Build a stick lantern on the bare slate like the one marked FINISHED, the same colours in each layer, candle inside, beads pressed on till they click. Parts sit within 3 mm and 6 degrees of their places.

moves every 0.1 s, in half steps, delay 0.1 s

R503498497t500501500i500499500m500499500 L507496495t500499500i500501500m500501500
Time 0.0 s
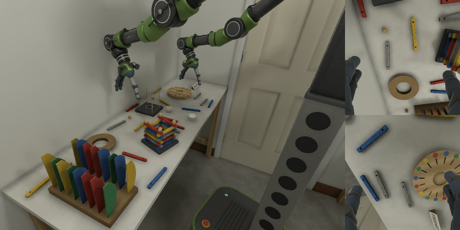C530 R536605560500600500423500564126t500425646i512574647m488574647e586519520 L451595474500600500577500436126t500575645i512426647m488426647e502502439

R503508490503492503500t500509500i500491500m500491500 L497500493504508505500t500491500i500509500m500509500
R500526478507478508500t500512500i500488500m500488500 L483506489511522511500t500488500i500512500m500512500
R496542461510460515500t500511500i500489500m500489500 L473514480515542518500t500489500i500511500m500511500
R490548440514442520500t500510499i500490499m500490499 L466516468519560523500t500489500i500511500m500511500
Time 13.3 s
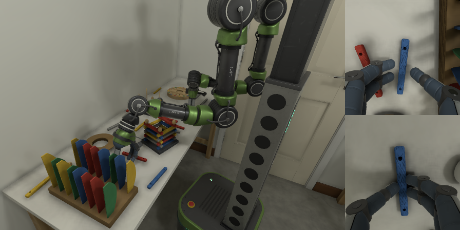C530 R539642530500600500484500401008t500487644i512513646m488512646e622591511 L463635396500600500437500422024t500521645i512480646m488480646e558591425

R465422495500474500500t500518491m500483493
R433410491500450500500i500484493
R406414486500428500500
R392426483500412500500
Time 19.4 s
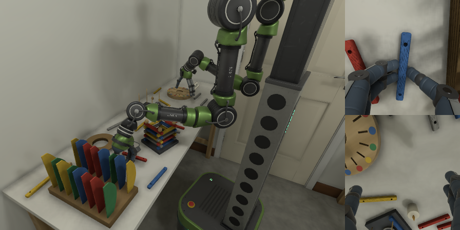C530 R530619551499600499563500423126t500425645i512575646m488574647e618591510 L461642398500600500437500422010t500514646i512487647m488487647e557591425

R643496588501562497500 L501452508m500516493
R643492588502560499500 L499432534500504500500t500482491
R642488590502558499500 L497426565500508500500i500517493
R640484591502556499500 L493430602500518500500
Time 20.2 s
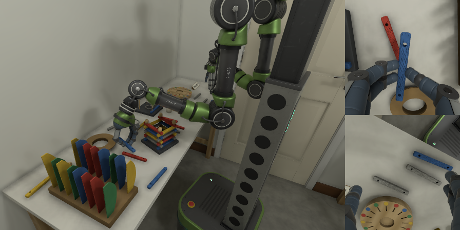C530 R576615581499600500503500400126t500425645i512575647m488574647e623590498 L459625421499600499425499433008t500512644i512487646m488487646e555591422

R619490581501522497500 L497470662502554499500
R597502566 L500472663502558499500
R573510551502506499500 L504472664502560499500
R545512531 L508472662502562499500
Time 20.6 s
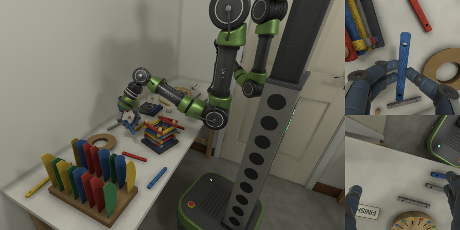C530 R594614594500600500491499400126t500425645i512575647m488574647e618591501 L458621446500600499409499458008t500512644i512487646m488487646e549591423

L512472663502562499500
R510502505 L518470661502562499500
L522468662502562499500
L524468661502560499500
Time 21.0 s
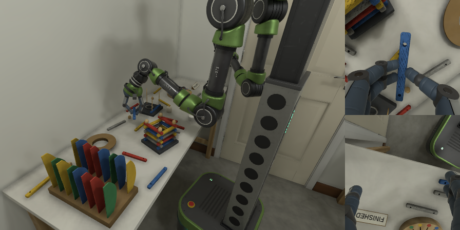C530 R598616597500600500491500400126t500425645i512575647m488574647e618591501 L460616472500600499400500490008t500512644i512487646m488487646e542591428

L524468661502556499500
L522468662502552499500
L520468660502548499500
L515472652502542499500
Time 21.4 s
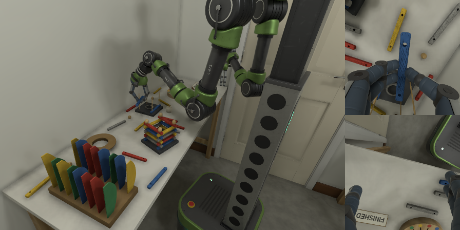C530 R598616597500600500491500400126t500425645i512575647m488574647e618591501 L463612495500600499402500517008t500512644i512487646m488487646e536590435

L513478640502534499500
L510490615502524499500
L508500588
L506504553502508499500t500483492m500517492
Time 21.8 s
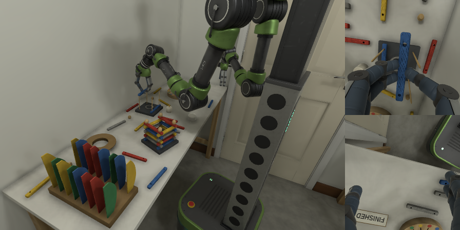C530 R598616597500600500491500400126t500425645i512575647m488574647e618591501 L465608517500600499407500537008t500512644i512487646m488487646e529586448

L503502527
hold
hold
hold
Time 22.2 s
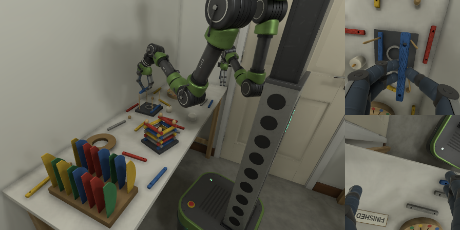C530 R598616597500600500491500400126t500425645i512575647m488574647e618591501 L466609524500600500408501540008t500512644i512487646m488487646e528585452

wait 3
L499498496
hold
hold
L501498496
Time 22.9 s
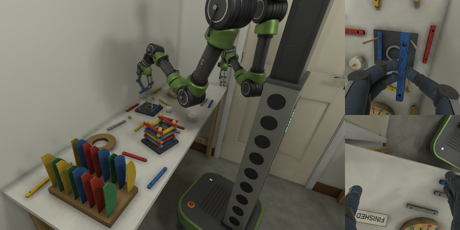C530 R598616597500600500491500400126t500425645i512575647m488574647e618591501 L465609524501600500408500540008t500512644i512487646m488487646e528585452

hold
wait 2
L492500507
L483502517
L478504522501502502500
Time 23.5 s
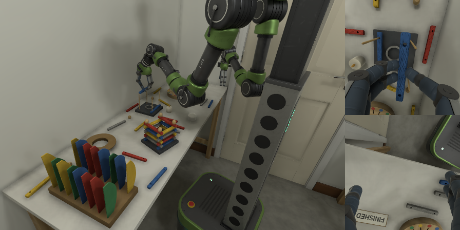C530 R598616597500600500491500400126t500425645i512575647m488574647e618591501 L464609525500600500408500540008t500512644i512487646m488487646e527584453

L480508522
L486508515
L492510507
L498514501
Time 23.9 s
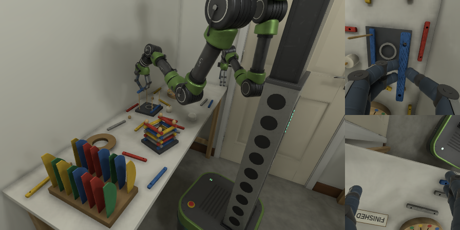C530 R598616597500600500491500400126t500425645i512575647m488574647e618591501 L462611528500600500409500541008t500512644i512487646m488487646e525583455

L499522498
L501544497
L501568497
L501586497
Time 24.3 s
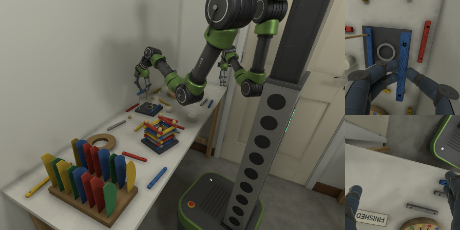C530 R598616597500600500491500400126t500425645i512575647m488574647e618591501 L461615528500600500409500541008t500512644i512487646m488487646e526584454

L501592497
L501594497
L501592497t500483493i500518492m500517492
L501572497
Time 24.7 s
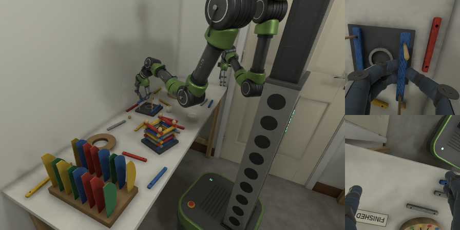C530 R598616597500600500491500400126t500425645i512575647m488574647e618591501 L462630528500600500409500541008t500512644i512487646m488487646e527585452

L501548497
hold
L502510499
hold
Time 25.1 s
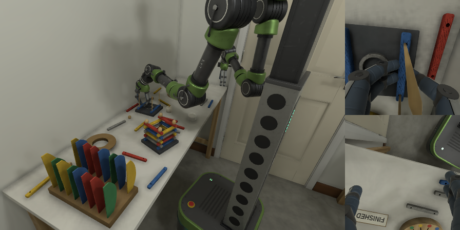C530 R598616597500600500491500400126t500425645i512575647m488574647e618591501 L462638528500600500409500541008t500513645i512488646m488488646e528585451

hold
hold
L499498498t500486495i500513495m500513495
Lt500495498i500504498m500504498
Lt500501500i500499500m500499500
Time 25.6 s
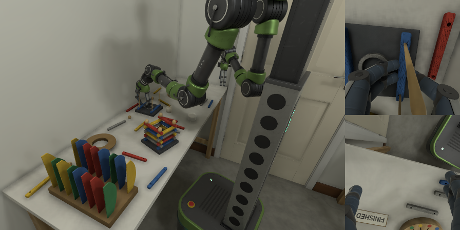C530 R598616597500600500491500400126t500425645i512575647m488574647e618591501 L462638528500600500409500541008t500513645i512488646m488488646e528585451

Lt500502500i500498500m500498500
Lt500503500i500497500m500497500
Lt500503500i500497500m500496500
Li500497500
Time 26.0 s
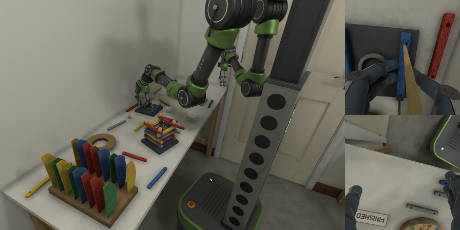C530 R598616597500600500491500400126t500425645i512575647m488574647e618591501 L461638528500600500409500541013t500516645i512485646m488486646e528585451

Lm500496500
Li500498500
Li500498500
L501494497m500497501
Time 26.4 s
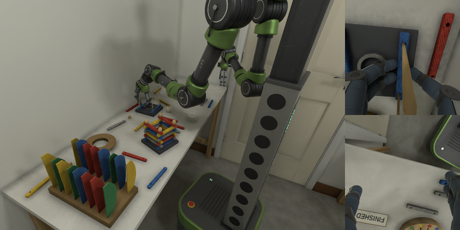C530 R598616597500600500491500400126t500425645i512575647m488574647e618591501 L461638528500600500409500541018t500518645i512483646m488483645e528585451

L501472497i500499500
L504444499500496500500
L509406501500480500500m500499500
L522380507500458500500t500502500i500498500
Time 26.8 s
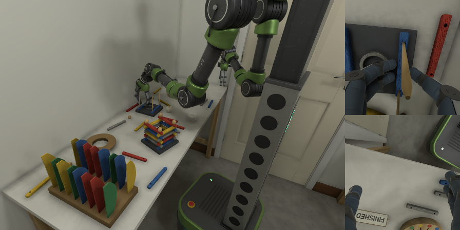C530 R598616597500600500491500400126t500425645i512575647m488574647e618591501 L462635528500600500409500540020t500518645i512482646m488481646e528585451

L547372520500434500500t500503500
L575380533499416498500
L598412551500404500500
L609450564500398500500
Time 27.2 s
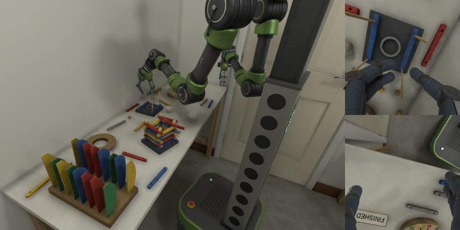C530 R598616597500600500491500400126t500425645i512575647m488574647e618591501 L467616531500600500401500513023t500521645i512480646m488481646e528583457

L612488571503396501500
L608514573507398502500
L607534571525408504500
L607546564544418506500
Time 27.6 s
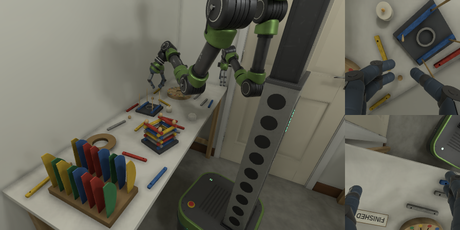C530 R598616597500600500491500400126t500425645i512575647m488574647e618591501 L484612542500600502409500458024t500521645i512480646m488481646e530577470

L602548556558422501500
L597546547562422491500
L586540540560420479500
L580538536553418471500
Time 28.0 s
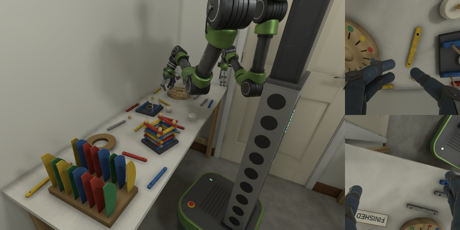C530 R598616597500600500491500400126t500425645i512575647m488574647e618591501 L501619552492596526436516425024t500521645i512480646m488481646e537579469

L576534529544414463500
L574528525536412458500
L573524521525410455500
L574520519515410452500
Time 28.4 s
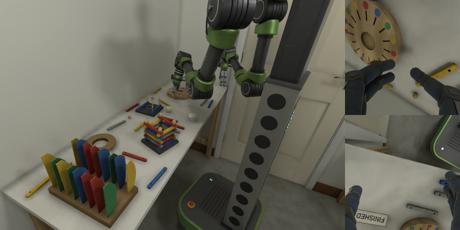C530 R598616597500600500491500400126t500425645i512575647m488574647e618591501 L513625559491587548479545413024t500521645i512480646m488481646e539582464

L578518517502410451500
L584516515491410450500
L592514515477412451500
L602512513465416453500
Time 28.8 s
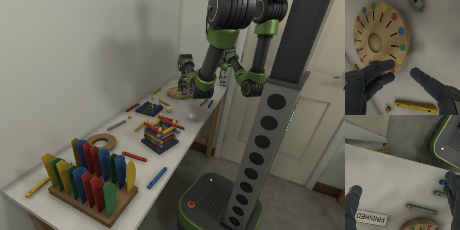C530 R598616597500600500491500400126t500425645i512575647m488574647e618591501 L526628562489588547534547419024t500521645i512480646m488481646e540581466

L617510512450426460500
L628508508438434467500
L637508503443444475500
L635508498454452484500
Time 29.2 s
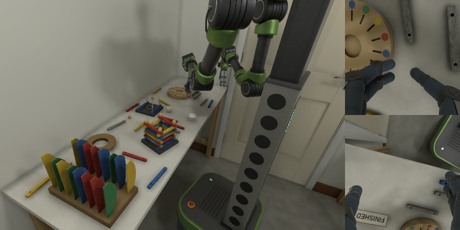C530 R598616597500600500491500400126t500425645i512575647m488574647e618591501 L543631564495598521574518435024t500521645i512480646m488481646e542574478

L616516491472466493500
L588522491486478496500
L554518492
hold
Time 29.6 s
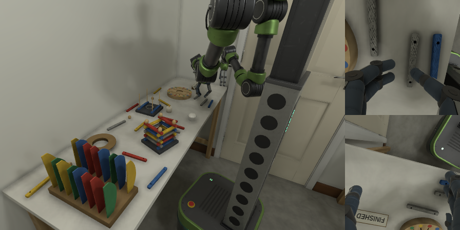C530 R598616597500600500491500400126t500425645i512575647m488574647e618591501 L562633564499600500587501451024t500521645i512480646m488481646e548568486

L509504497
hold
hold
hold
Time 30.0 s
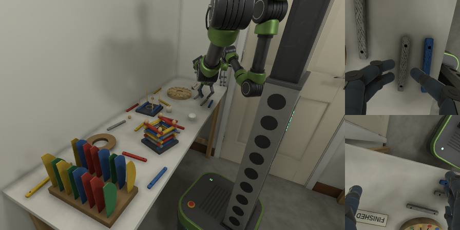C530 R598616597500600500491500400126t500425645i512575647m488574647e618591501 L566635563500600500588500453024t500521645i512480646m488481646e549568486

L499506492
L497516486
L497528484
L498532488
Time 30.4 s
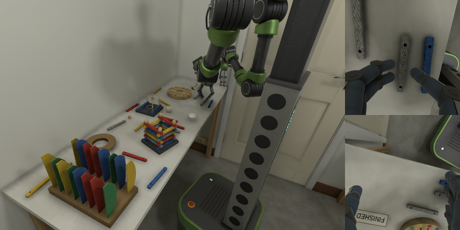C530 R598616597500600500491500400126t500425645i512575647m488574647e618591501 L565637562500600500588500453024t500521645i512480646m488481646e549569485

L499534492
L500530494t500496500i500503500m500503500
L501520496502500499500t500495500i500504500
Lt500495500m500504500
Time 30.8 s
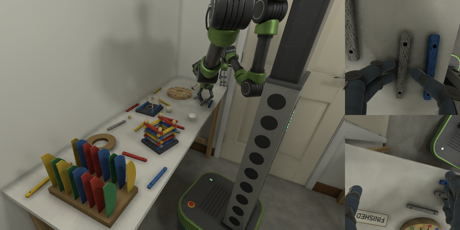C530 R598616597500600500491500400126t500425645i512575647m488574647e618591501 L565642561500600500588500453021t500519645i512481646m488482646e549569485

Lt500495500i500504500m500504500
Lt500495500i500504500
Lt500495500i500504500m500504500
Lt500499500i500499500m500499500
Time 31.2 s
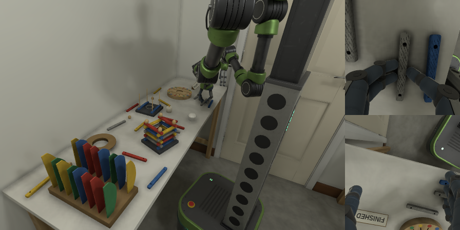C530 R598616597500600500491500400126t500425645i512575647m488574647e618591501 L565642561500600500588500453012t500514646i512485646m488485646e549569485

Lt500492496i500505498m500505498
L499500498t500485492i500511495m500511495
Lt500480489i500516493m500516493
L499494498t500482491
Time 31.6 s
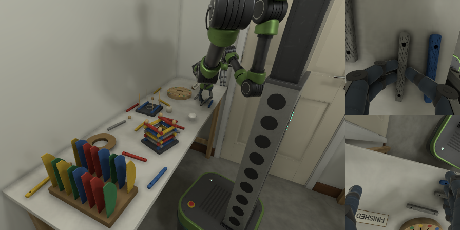C530 R598616597500600500491500400126t500425645i512575647m488574647e618591501 L565642561500600500588500453009t500511644i512485646m488486646e549569485

L499474496t500483492
L492452494500498500500i500516493
L468436488500490500500m500516493
L440430479500476500500
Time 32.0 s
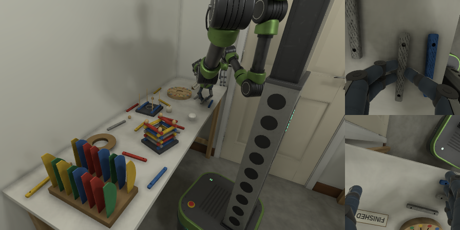C530 R598616597500600500491500400126t500425645i512575647m488574647e618591501 L565638561500600500589500454008t500511644i512486646m488486646e548570484

L403432466500460500500
L379438455500444500500
L362442451500432500500
L355446449500422500500
